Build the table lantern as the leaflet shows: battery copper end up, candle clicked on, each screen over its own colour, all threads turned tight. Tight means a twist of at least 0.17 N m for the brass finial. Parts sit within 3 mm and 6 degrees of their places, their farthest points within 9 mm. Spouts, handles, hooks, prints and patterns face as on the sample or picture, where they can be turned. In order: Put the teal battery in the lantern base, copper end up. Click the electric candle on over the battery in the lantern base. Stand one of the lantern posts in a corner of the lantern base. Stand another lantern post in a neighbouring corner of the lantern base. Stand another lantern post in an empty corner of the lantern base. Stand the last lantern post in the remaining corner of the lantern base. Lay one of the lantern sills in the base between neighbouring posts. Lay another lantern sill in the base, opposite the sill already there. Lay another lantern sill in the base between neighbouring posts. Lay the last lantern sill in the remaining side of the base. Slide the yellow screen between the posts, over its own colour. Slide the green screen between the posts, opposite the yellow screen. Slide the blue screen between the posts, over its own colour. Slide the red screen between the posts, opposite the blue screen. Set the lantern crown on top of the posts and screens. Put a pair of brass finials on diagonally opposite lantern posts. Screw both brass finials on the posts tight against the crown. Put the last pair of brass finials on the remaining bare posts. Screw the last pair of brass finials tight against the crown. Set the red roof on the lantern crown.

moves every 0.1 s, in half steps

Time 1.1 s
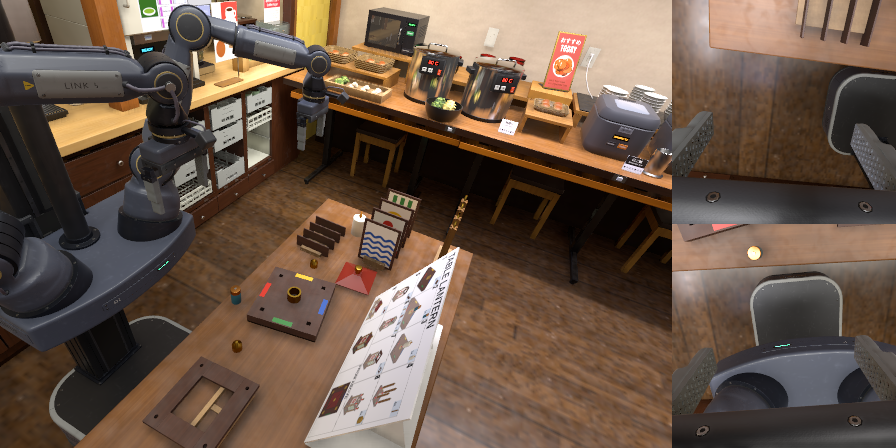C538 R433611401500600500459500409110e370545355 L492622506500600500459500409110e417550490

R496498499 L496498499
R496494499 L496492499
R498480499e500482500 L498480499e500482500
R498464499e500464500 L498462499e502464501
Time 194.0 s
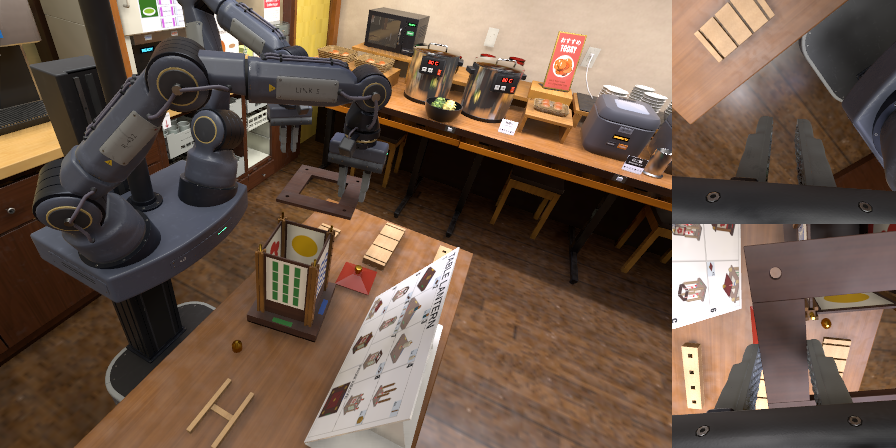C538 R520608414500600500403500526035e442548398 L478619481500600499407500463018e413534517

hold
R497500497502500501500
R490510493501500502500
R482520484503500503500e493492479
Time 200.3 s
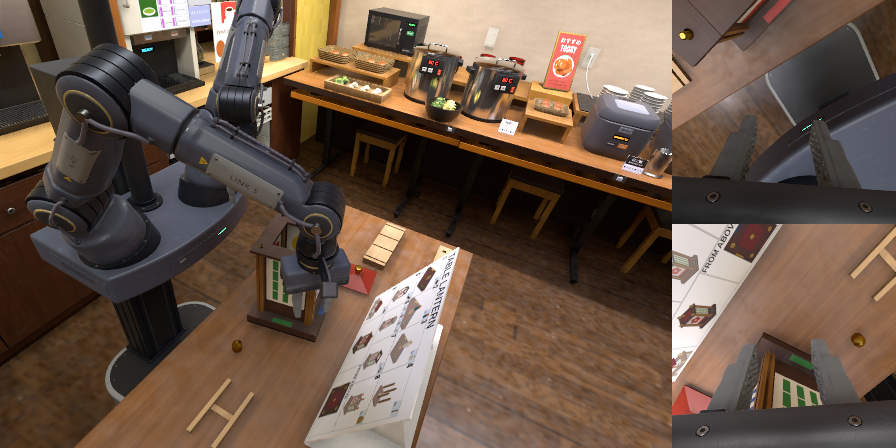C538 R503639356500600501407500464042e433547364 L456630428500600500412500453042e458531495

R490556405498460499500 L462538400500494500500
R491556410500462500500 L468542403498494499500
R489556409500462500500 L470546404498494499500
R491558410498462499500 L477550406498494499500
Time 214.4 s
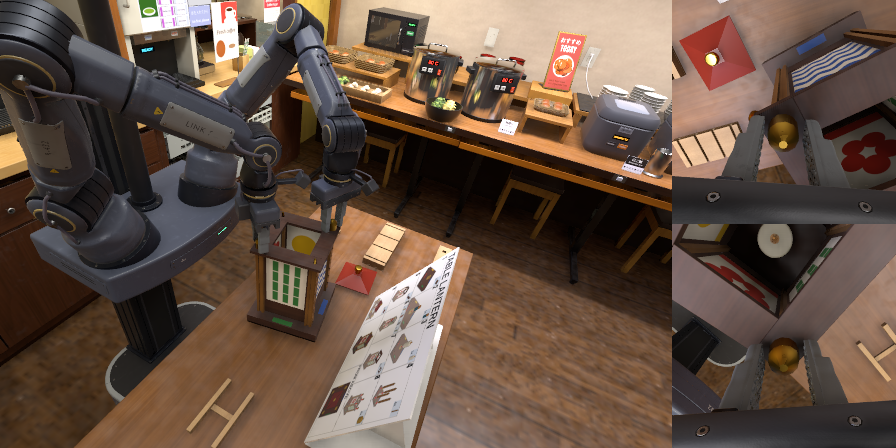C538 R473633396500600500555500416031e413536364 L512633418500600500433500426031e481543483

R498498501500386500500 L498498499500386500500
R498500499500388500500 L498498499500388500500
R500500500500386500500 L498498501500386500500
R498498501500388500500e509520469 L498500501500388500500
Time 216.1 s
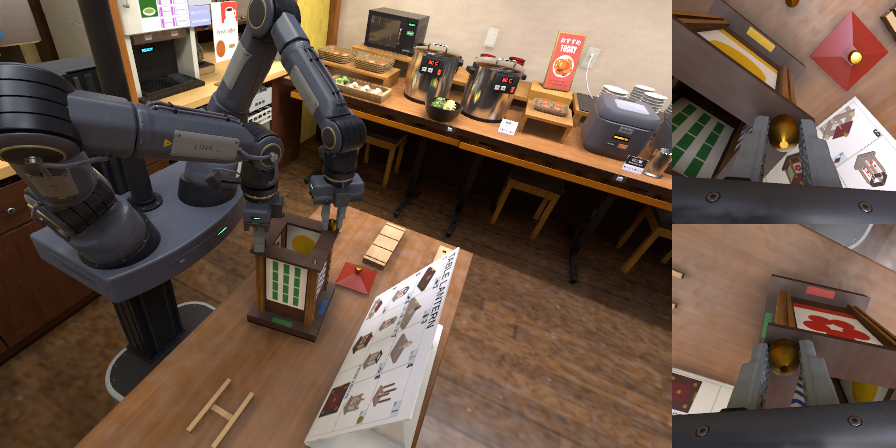C538 R473633396500600501496499600023e419548346 L511633418500600500595500530023e468536471

hold
hold
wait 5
R498500501 L498502501
R498504501500508500500 L498506501500506500500
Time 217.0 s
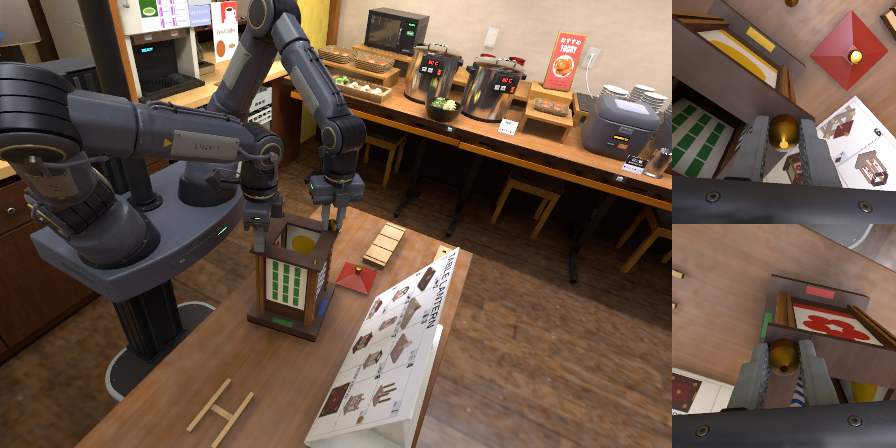C538 R473633396500600501496499600023e419548346 L511633418500600500596500529023e468536471

R498504501500548500500 L498506501500546500500
R498504501500590500500 L499506502500588500500
R499504502500610500500 L499506502499610502500e525512522
R498504501500614500500 L499506502499614502500
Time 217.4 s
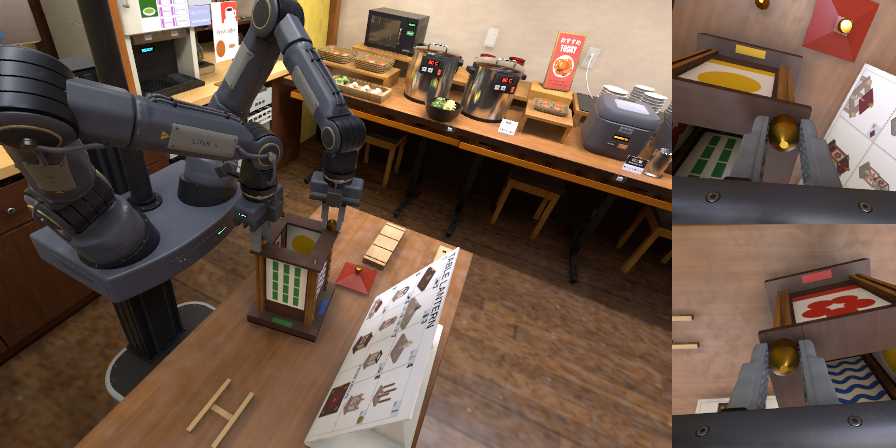C538 R473633396500600500547500588023e417544350 L511633417500600500597500477023e471537473

R498504501500614500500 L499506502500616500500
R498504501500618500500 L498506501500618500500
R498504501501614502500 L497506503500614500500
R498504499501614502500 L497506503500614500500
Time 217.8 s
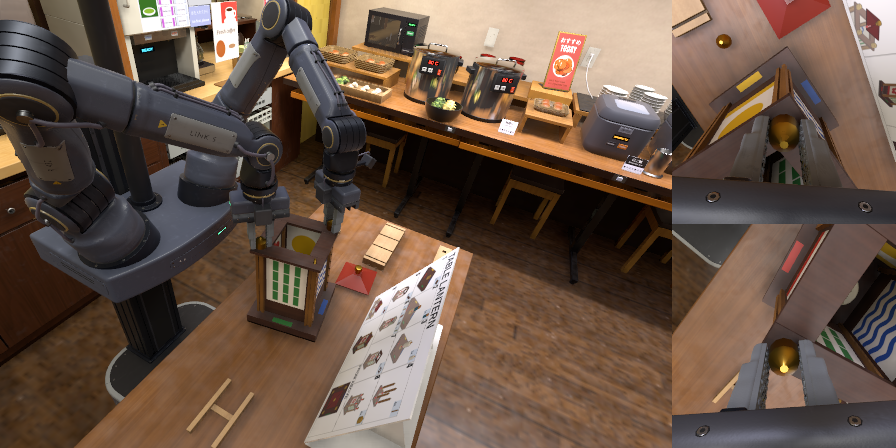C538 R473633396500600500597500525023e415540356 L511633417500600500549500413023e475539477

R498504499500616500500 L498506501500616500500e524516519
R498504501500618500500 L499506502500616500500
R498504501500616500500 L499506502500616500500
R498504499500616500500 L499506502500616500500
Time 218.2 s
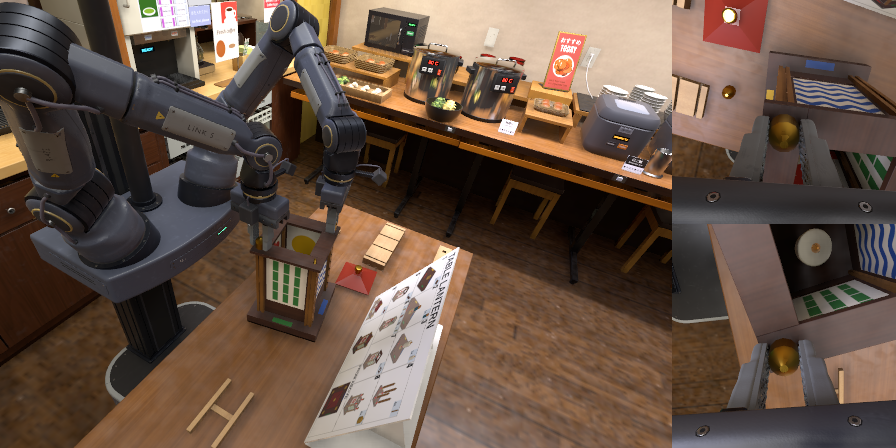C538 R474633396500600500584500445023e414537362 L511633417500600500469500405023e479542481

R496504499499616502500e499492518 L498504501500616500500
R496504499499616502500 L498504501500616500500
R498504501500616500500 L498504501500616500500
R498504501500614500500 L498504501500614500500e525520515
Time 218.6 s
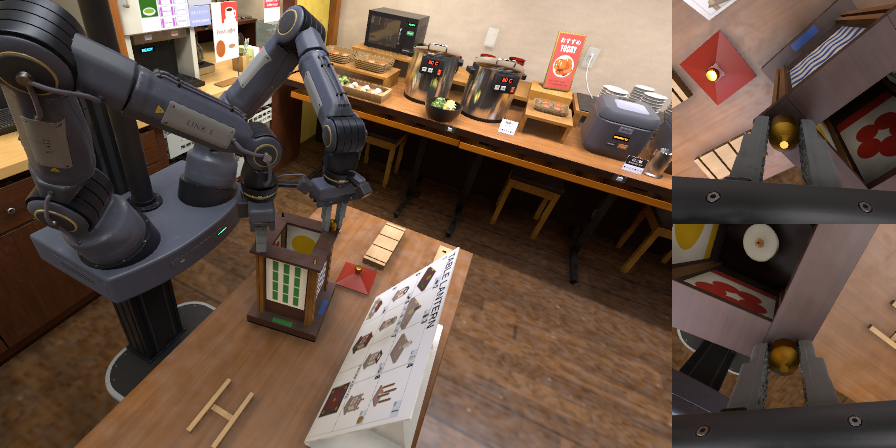C538 R474633396500600500515500401023e413535366 L511633418500600500408500460023e483545484

R498504501502616501500 L498504501500616500500
R498504499502618501500 L498504501500616500500
R498502501500616500500 L498504501500616500500
R498502501500616500500 L498504501500616500500
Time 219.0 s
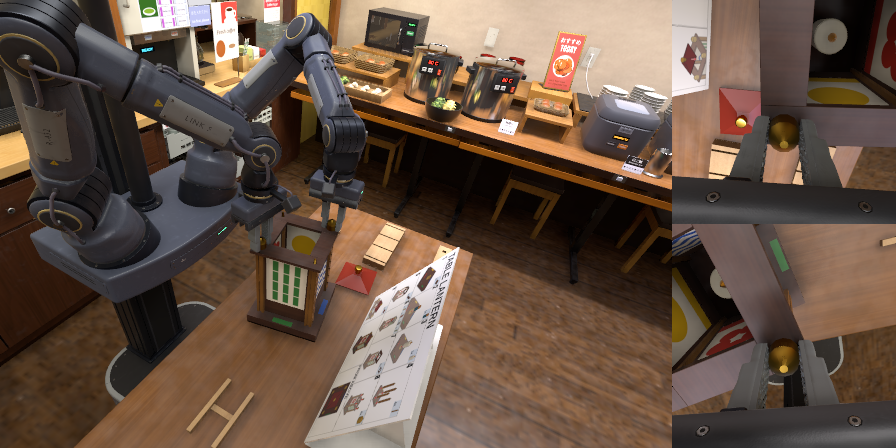C538 R474633396500600500436500423023e412533372 L511633418500600500409500542023e487548487

R496502501500614500500 L499504502500614500500e525526515
R496502499500616500500 L498504501500618500500
R498502499500614500500 L498504501500616500500
R498502501500616500500 L498504501500616500500
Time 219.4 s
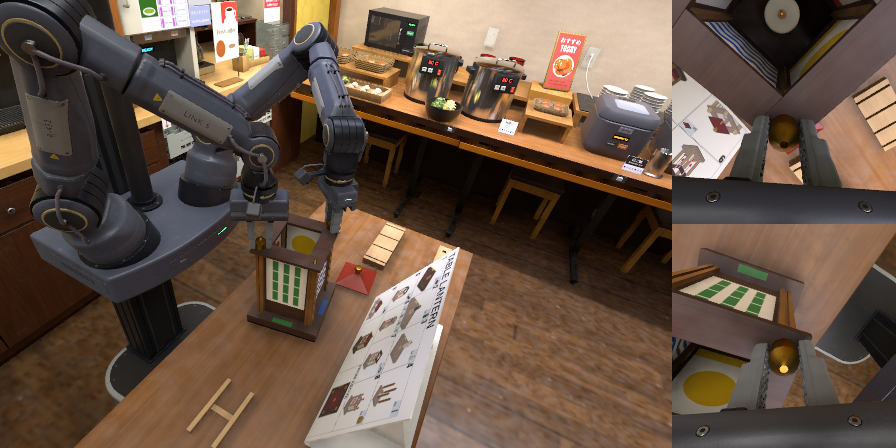C538 R474633396500600500400500495023e411531377 L511633418500600500470500595023e491553490

R498502501500616500500 L498504501498616499500e525530514
R498502499500614500500 L498504501500614500500
R498502499500616500500 L498504499500616500500
R496502501500608500510 L498504499500608500510
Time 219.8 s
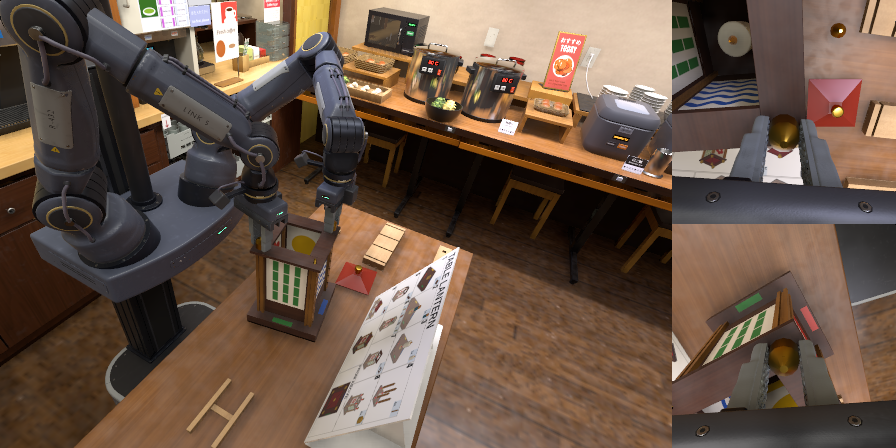C538 R474633396500600500430500571023e410530383 L511633418500600500550500586023e495558492

R496500501500568500508 L499502502500570500508
R498498501502526501500 L498500501
R498496499 L498498501
R498496499500492500500 L498498499500492500500
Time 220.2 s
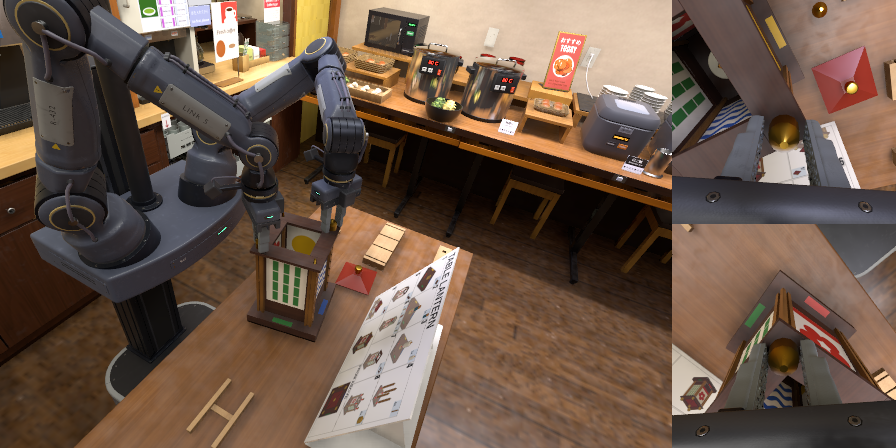C538 R474633396500600500455500589031e410529386 L511633418500600500574500567031e497560493

R496498501500452500500 L498498499500454500500e496496499
R498500499500412500500 L498498499500412500500
R498500499500392500500 L498498501500392500500
R498498499500386500500 L498498499500386500500
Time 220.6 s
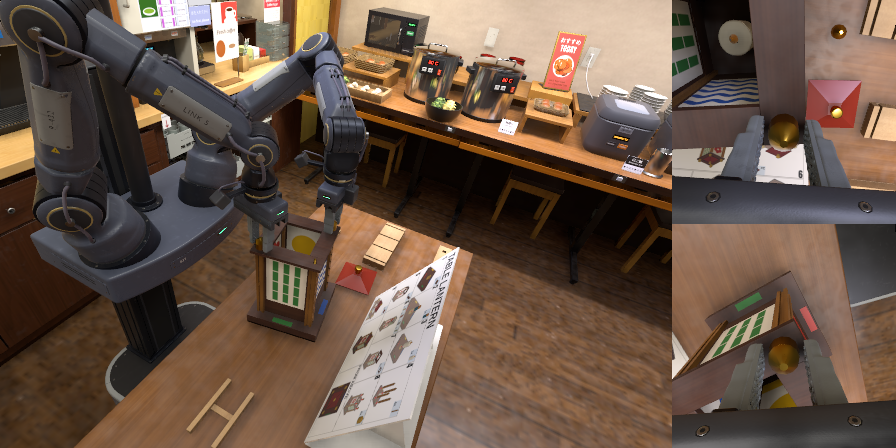C538 R474633396500600500415500553031e410530382 L512633418500600500529500596031e494557492

R496498501500386500500 L496500501500386500500
R498498499500386500500 L498500499500386500500e484480489
R498500499500386500500 L498498499500386500500
R498500499500384500500 L498498499500384500500
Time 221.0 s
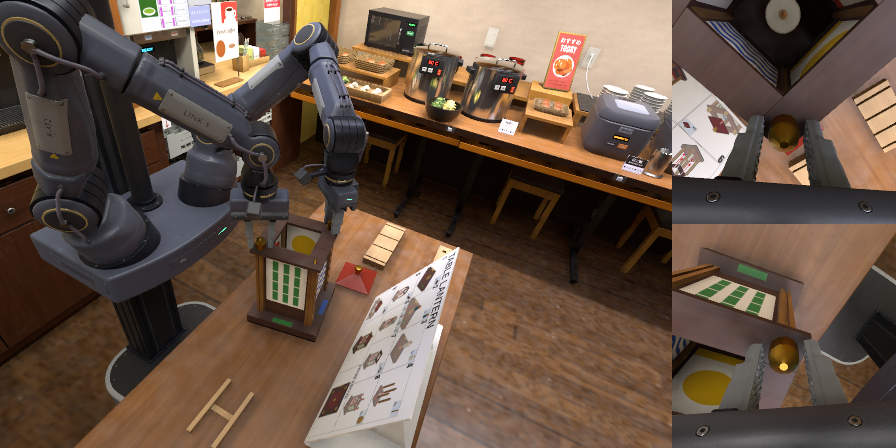C538 R474633396500600500404500474031e411531376 L512633418500600500450500586031e490552490

R498500501500384500500e508510467 L498498501500384500500
R498500501500388500500 L498498501500388500500
R498500499500386500500 L498498499500386500500
R498498499500388500500 L496500499502388501500
